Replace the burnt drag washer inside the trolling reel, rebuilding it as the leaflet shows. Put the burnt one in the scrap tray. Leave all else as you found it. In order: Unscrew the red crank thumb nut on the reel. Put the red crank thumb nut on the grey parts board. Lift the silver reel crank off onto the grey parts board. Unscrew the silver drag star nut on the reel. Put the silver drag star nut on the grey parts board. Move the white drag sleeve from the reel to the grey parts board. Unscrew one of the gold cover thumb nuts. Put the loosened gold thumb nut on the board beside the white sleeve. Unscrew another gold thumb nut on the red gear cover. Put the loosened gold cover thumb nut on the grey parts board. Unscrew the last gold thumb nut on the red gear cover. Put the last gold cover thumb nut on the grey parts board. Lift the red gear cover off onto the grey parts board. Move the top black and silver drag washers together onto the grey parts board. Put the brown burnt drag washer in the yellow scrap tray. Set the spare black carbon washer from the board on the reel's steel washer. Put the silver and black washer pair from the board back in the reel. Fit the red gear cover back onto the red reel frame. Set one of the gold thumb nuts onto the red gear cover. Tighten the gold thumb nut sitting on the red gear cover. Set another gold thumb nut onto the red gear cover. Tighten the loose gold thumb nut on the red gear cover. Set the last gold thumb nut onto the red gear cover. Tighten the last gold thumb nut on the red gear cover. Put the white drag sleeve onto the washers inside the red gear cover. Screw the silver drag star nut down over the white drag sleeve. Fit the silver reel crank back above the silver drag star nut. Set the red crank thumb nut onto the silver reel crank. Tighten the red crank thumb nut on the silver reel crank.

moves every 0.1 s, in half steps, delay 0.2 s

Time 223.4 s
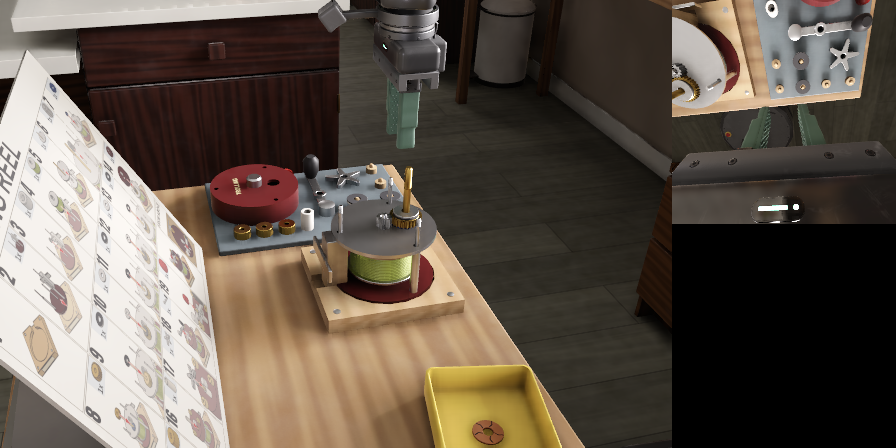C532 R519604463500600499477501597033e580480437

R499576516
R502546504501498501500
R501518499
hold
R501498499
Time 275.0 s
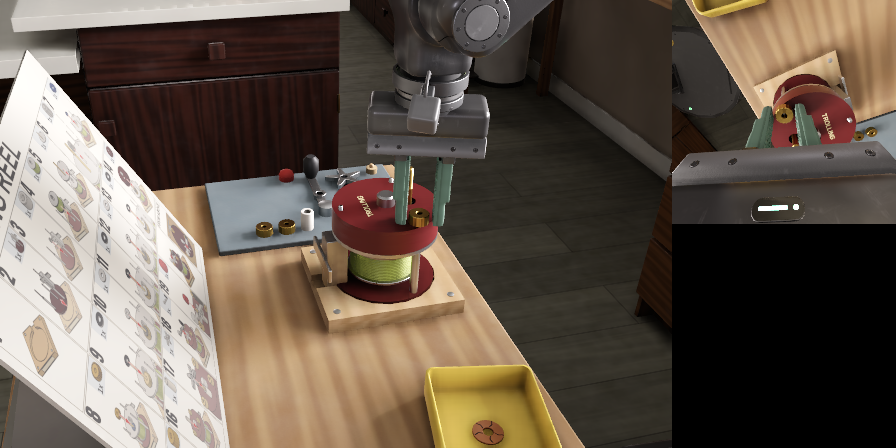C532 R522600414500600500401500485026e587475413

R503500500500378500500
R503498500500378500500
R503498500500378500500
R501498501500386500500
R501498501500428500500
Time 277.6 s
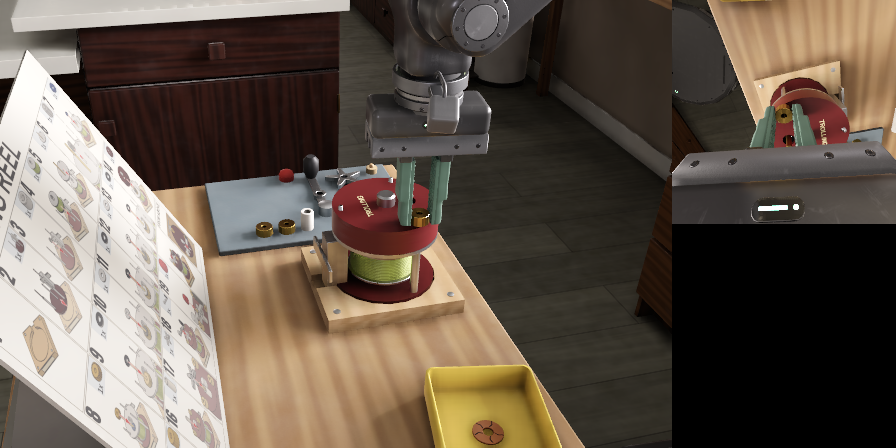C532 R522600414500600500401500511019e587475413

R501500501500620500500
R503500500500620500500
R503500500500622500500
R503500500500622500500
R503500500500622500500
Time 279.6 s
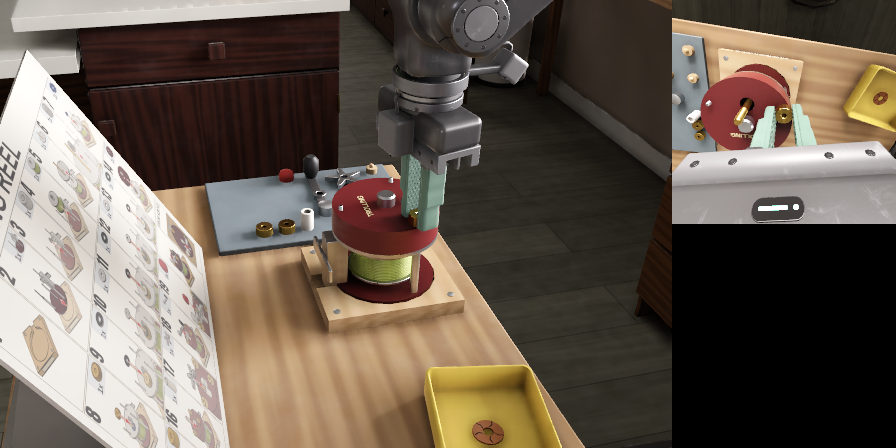C532 R522601414500600500544500410019e587475413

R503500500500498500510
R503500500500498500506
hold
hold
R500498500
hold
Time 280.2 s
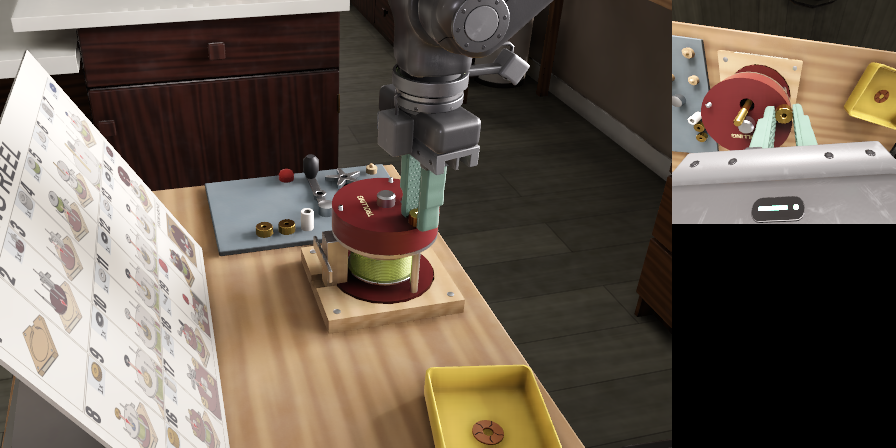C532 R522601414500600500545500410029e587475413

R501498501500492500500
R503498503500452500500
R501498501500406500500
R503498500500384500500
R503498500500380500500
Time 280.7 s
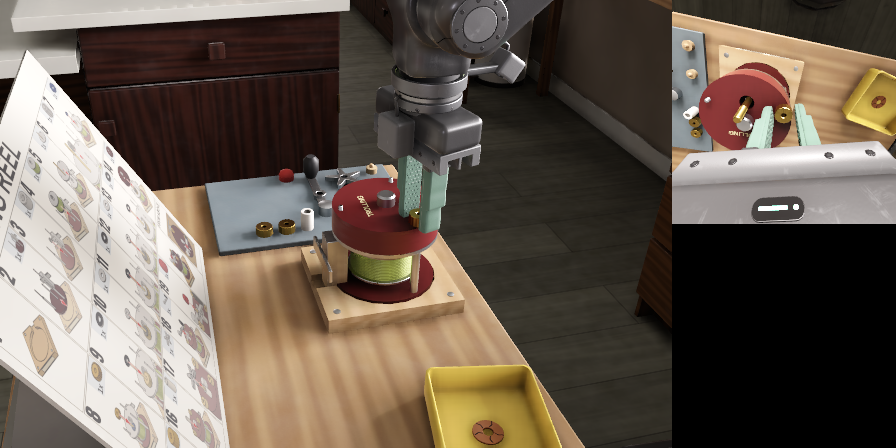C532 R522601414500600500565500424025e587475413

R501498501500380500500
R501498501500380500500
R501500501500380500500
R504500501500378500500
R504498501500378500500
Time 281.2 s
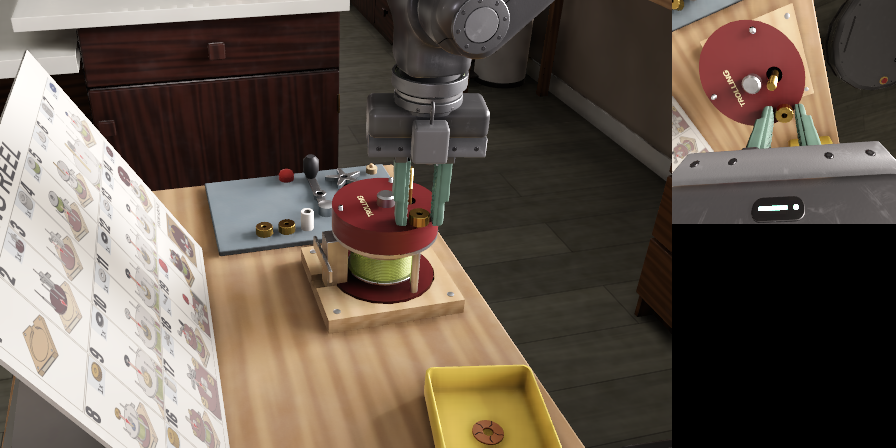C532 R522601414500600501599500513025e587475413

R501498501500380500500
R501498501500380500500
R501498501500380500500
R503498500500380500500
R503498500500380500500
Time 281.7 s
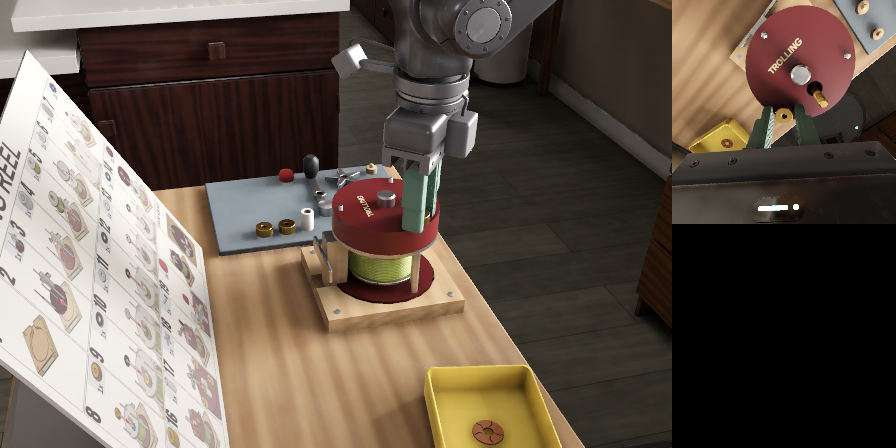C532 R522601414499600500521500598025e587475413

R503498500500380500500
R501498501500388500500
R501498501500428500500
hold
R503500500500496500500
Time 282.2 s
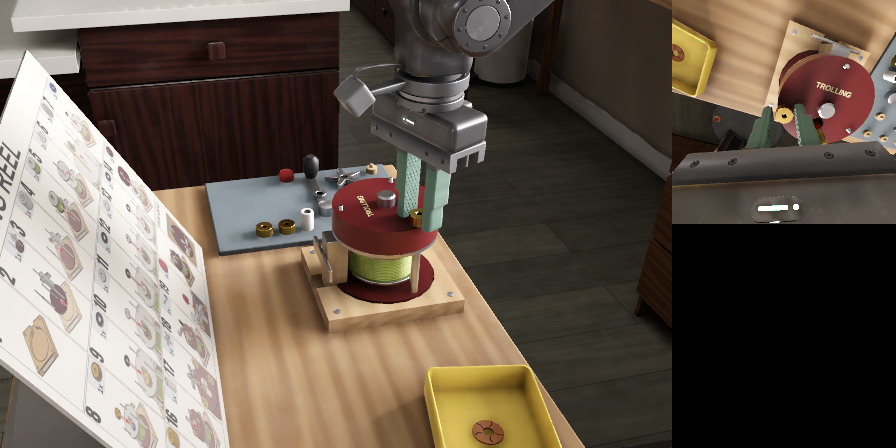C532 R522601414500600500426500567025e587475413

hold
R501498501500500500474
hold
hold
hold
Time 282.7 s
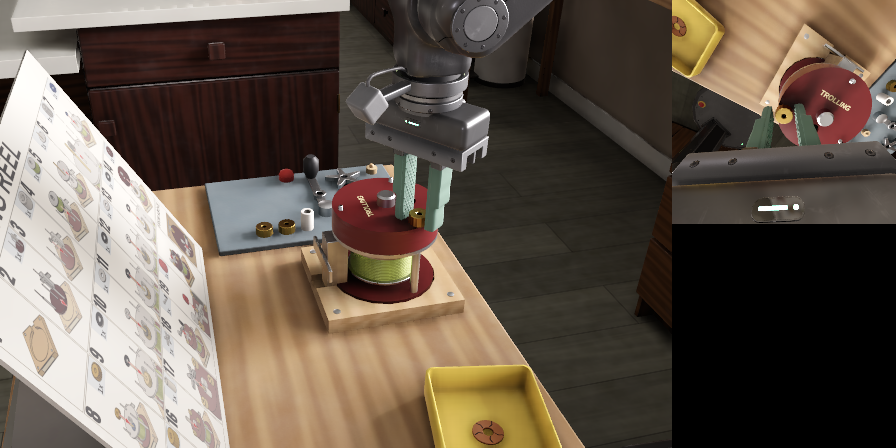C532 R522601414500600500423500563025e587475413

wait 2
R503498500500508500500
R503498500500548500500
R503498500500590500500
R503498500500610500500
R503498500500614500500
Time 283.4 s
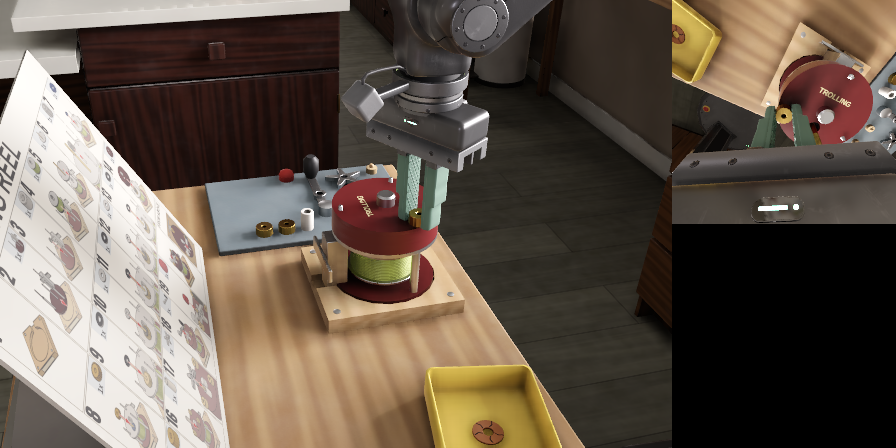C532 R522601414500600500440500580018e587475413

R503498500500614500500
R503498500500614500500
R503498500500616500500
R503498500500616500500
R503498500500614500500
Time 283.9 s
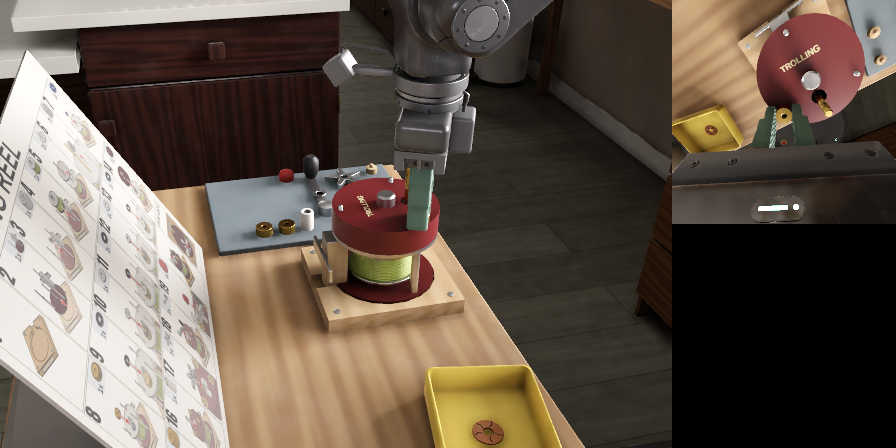C532 R522601414500600500539500592018e587475413

R503498500500612500500
R501498501500608500500
R503498503500600500500
R503498503500586500500
R503498503500572500500
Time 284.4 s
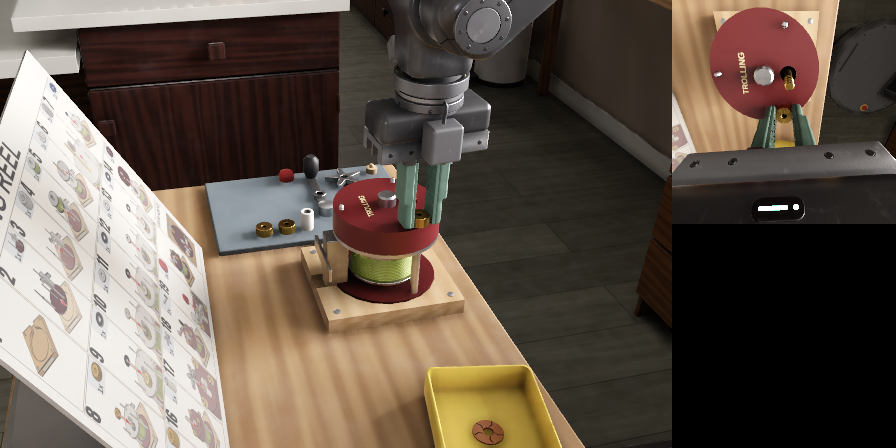C532 R522601414500600500599500515018e587475413

R503498503500544500500
R501500501500518500500
hold
hold
R501500501500532500500
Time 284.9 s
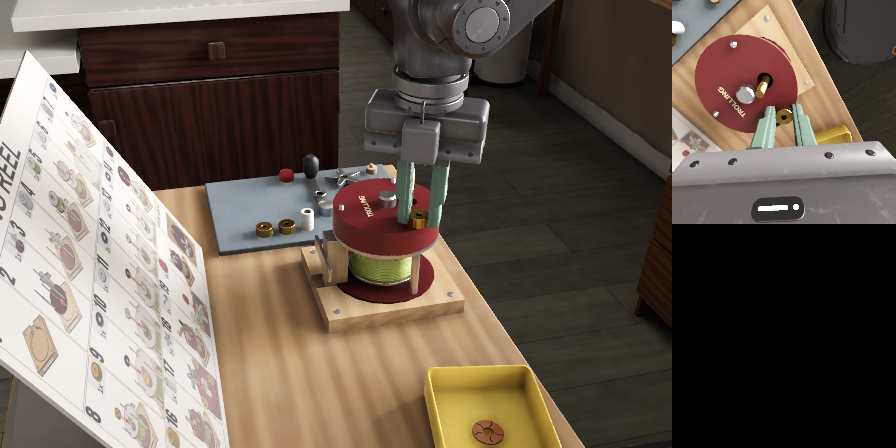C532 R522601414500600501597500474020e587475413

R501500501500558500500
R501498501499546501500
hold
hold
hold
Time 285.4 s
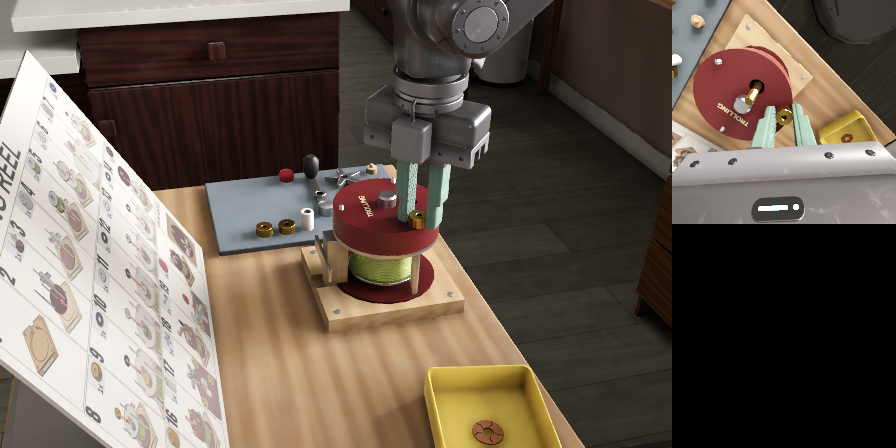C532 R522601414500600500586500449019e587475413

R500498500500530500500
R500498500500556500500
R500498500500542500500
R500498503500518500500
hold
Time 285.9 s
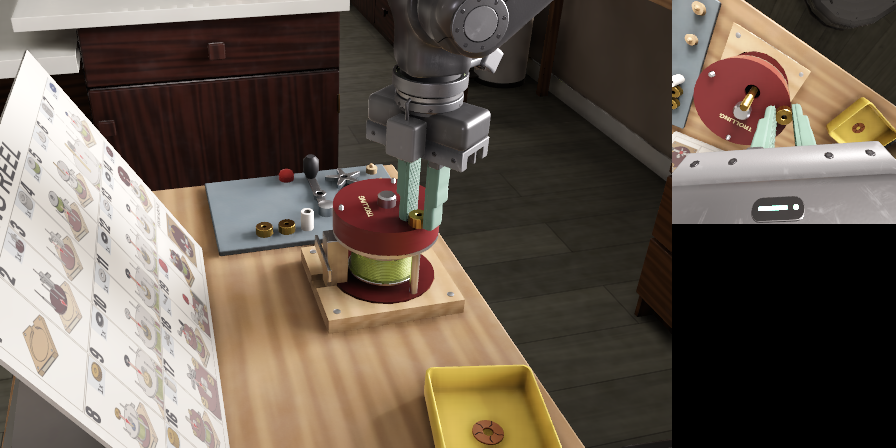C532 R522601414501600500571499429019e586475413

hold
R501498501500500500500
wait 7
R501498501500500500510
hold
hold
hold
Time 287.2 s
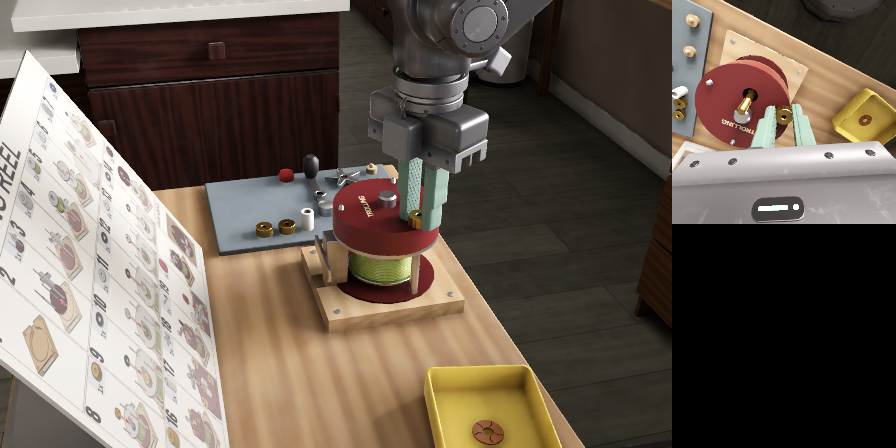C532 R522601414501600500569499428027e586476413

R503496500
R501480501500504500500
R499462504501494501500
R488442513500454503500
R469438526499414501500
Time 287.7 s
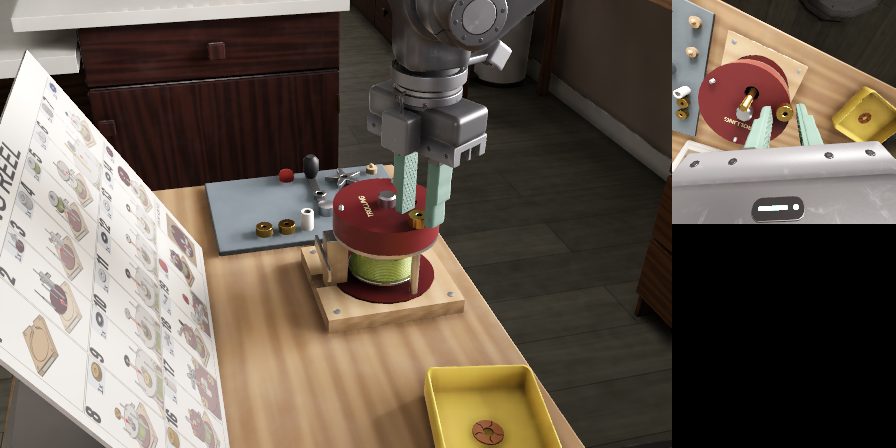C532 R522597414501600500569500428029e589474413

R440460549500394500500
R416486567501390499500
R403500575501388499500
R405504576500388500500
R409514574500388500500
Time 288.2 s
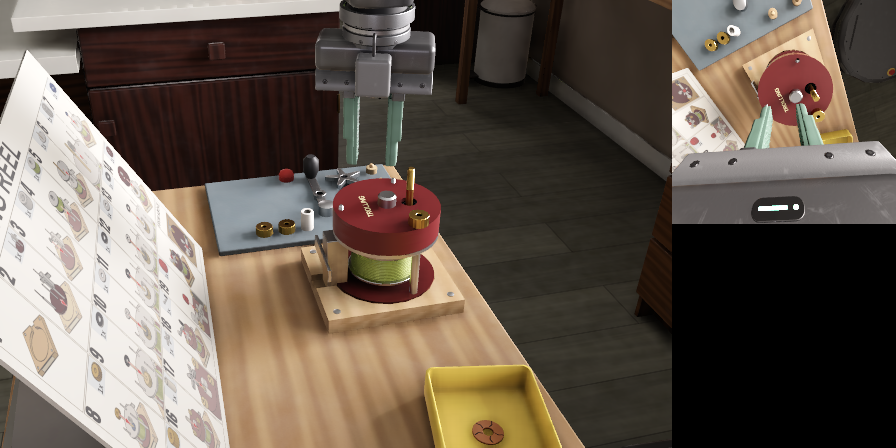C532 R504588427500600500599499511029e581478420

R413532570500388500500
R424560558499388501500
R439582547499388501500
R458600535500388503500
R476604521500394503500
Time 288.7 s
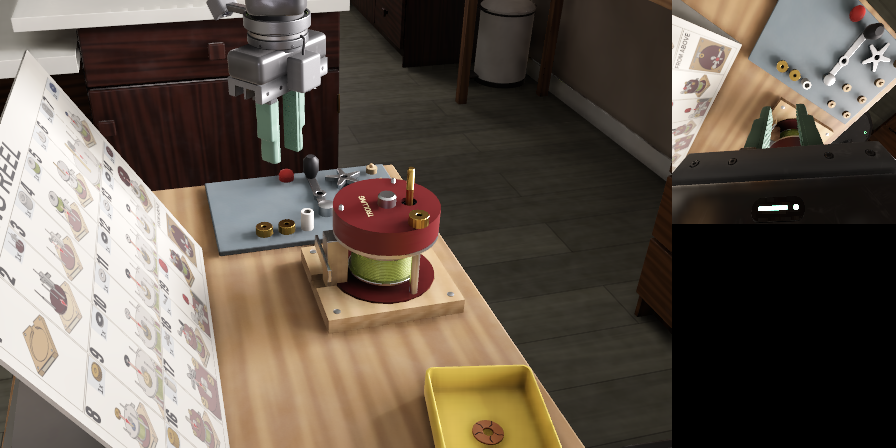C532 R482601444501600500541500591029e561497428

R489588509501416501500
R497562503501440501500
R500530500501468501500
hold
hold
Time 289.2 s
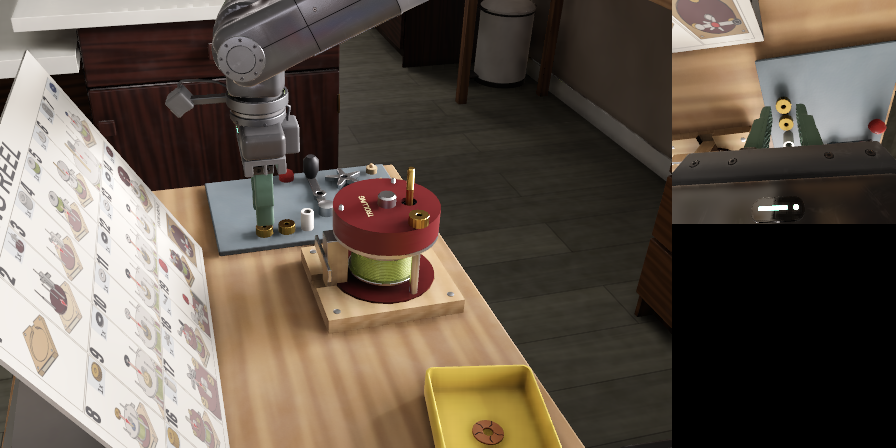C532 R478620447500600500477500597029e553508429

R503498500
R503500500
R503508500
R503514500
R503520500
R503520500
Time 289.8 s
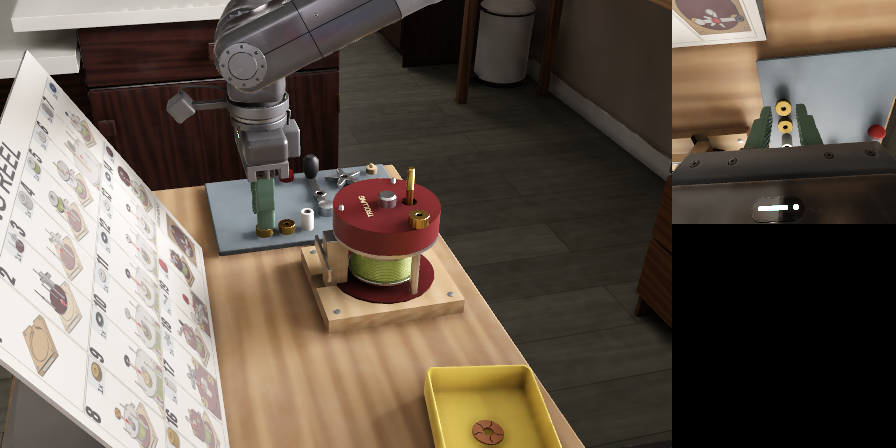C532 R478622447500600501475499597029e552510429

R503514500
hold
R501500501
hold
hold
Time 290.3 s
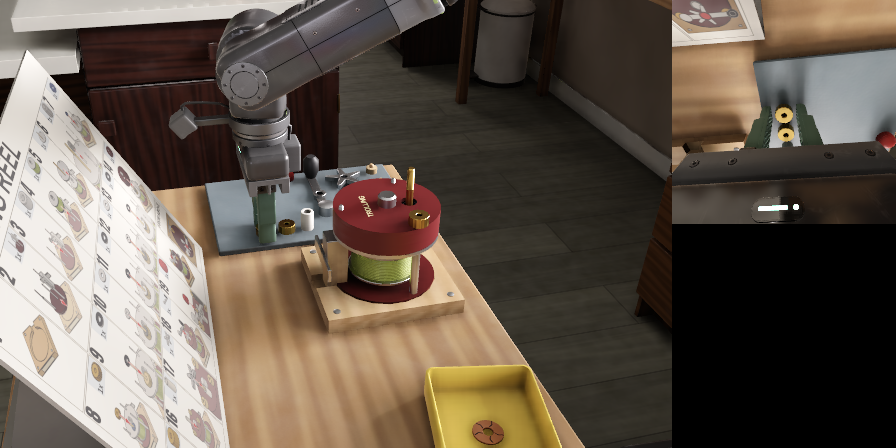C532 R479626447500600501475499597029e551512429

R503498500499500501471
hold
hold
hold
hold
hold
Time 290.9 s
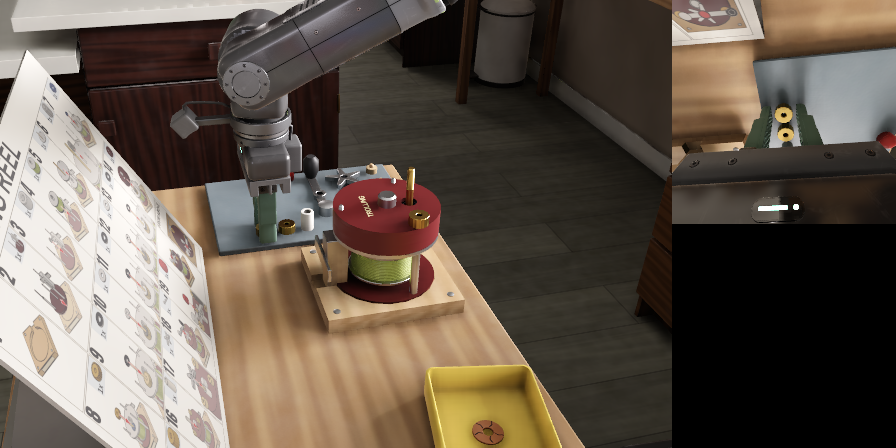C532 R479626447499600500475500597021e551511429

hold
R500488500
R500470500
R503448500500470500500
R505432497500426500500
R507424495500396500500
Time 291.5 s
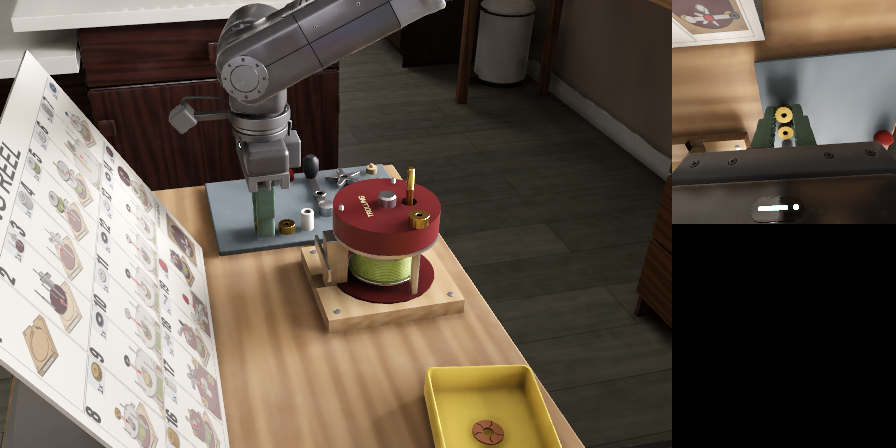C532 R478623447499600500475500597019e552510429

R511422491501388499500
R516424485501386499500
R520428478500386500500
R528438469500386500500
R539448460500386500500
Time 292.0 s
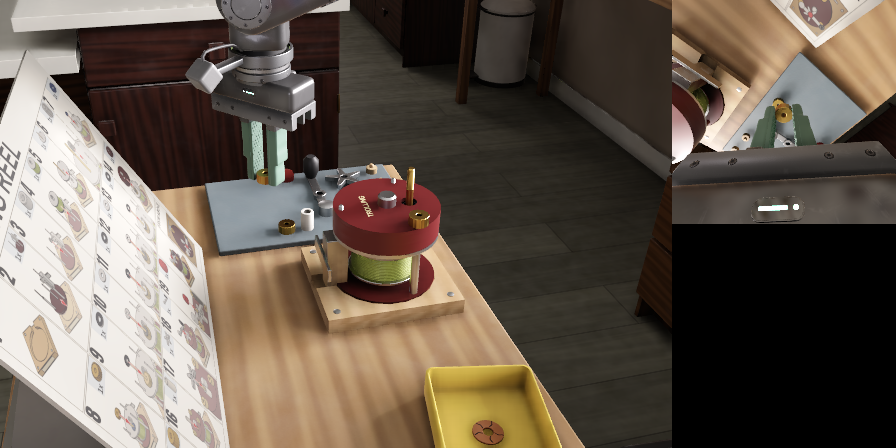C532 R481602444500600500406500533019e561497427

R547464451500386500500
R551480446500386500500
R551494443499386499500
R551498443499386499500
R550498448500394500500
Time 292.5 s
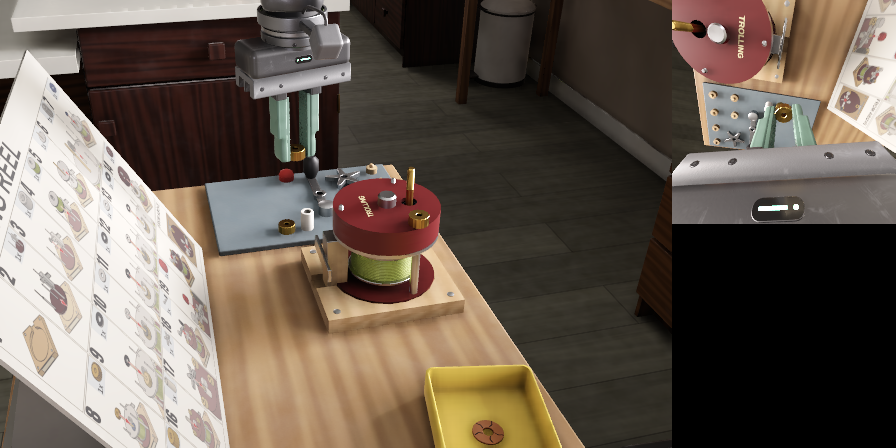C532 R492592432500600500425500434019e572486421

R544498454500408500500
R531498469500438500500
R515498486500472500500
hold
hold
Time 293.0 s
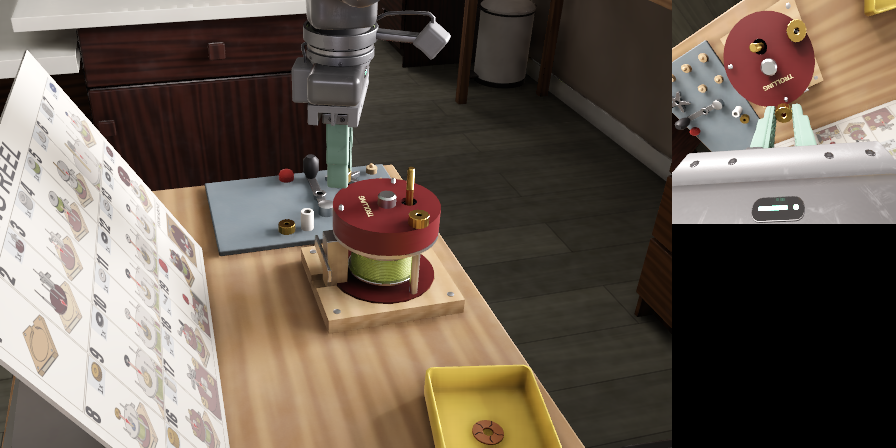C532 R502592420500600500493500400019e578481416

R501502501
R500522500
R500542500
R500538500
R501520501
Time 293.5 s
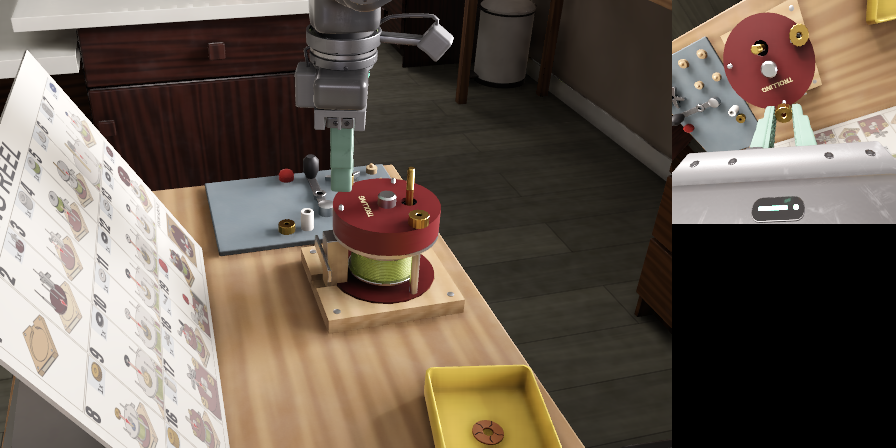C532 R502596420500600500494500400019e576483416

R501506501
hold
hold
R504500501500550500500
R504500501500600500500
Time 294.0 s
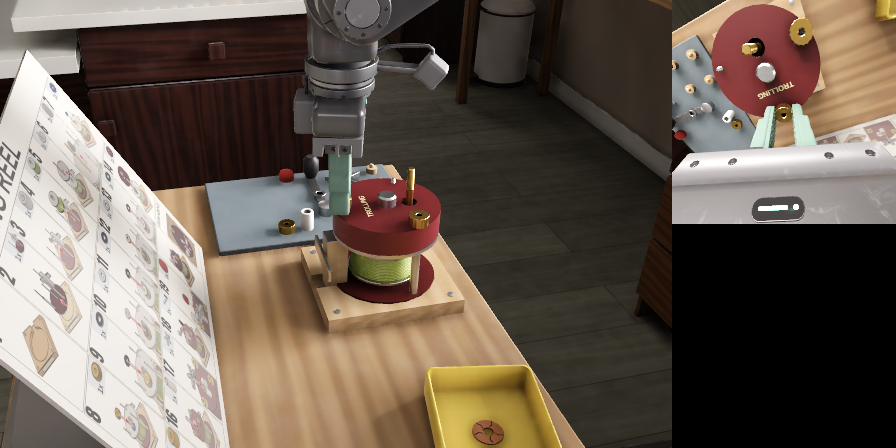C532 R502600420500600500494500400019e575484416

R504500501500620500500
R504500501500622500500
R504500501500622500500
R504500501500622500500
R504500501500622500500
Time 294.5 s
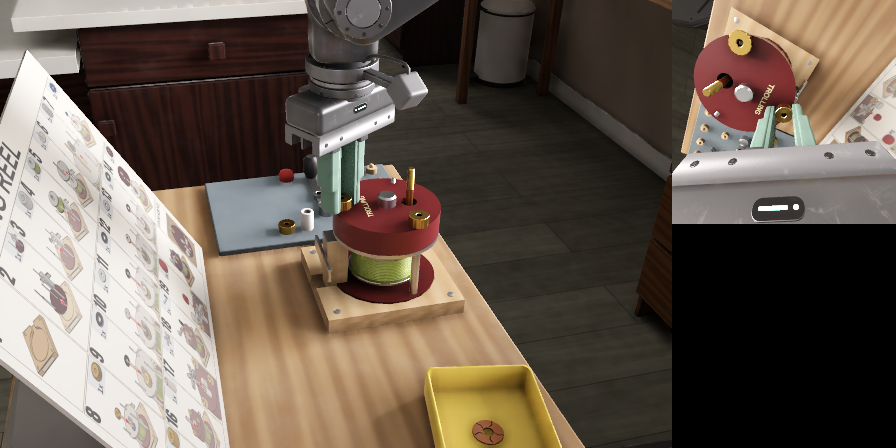C532 R502600421500600500417500444019e575484416

R503500500500622500500
R503500500500622500500
R503500500500622500500
R503500500499622501500
R503500500500620500500
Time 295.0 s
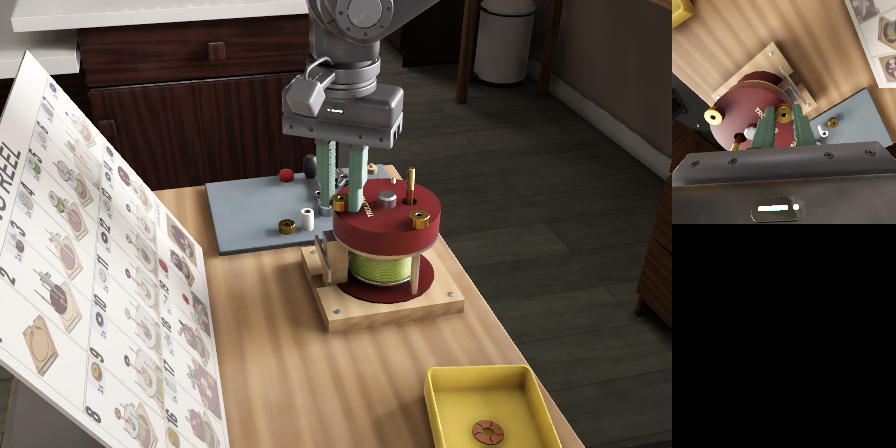C532 R502600421500600500414500550019e575484416

R503500500500620500500
R503500500500622500500
R503500500500622500500
R503500500500622500500
R503500500500622500500
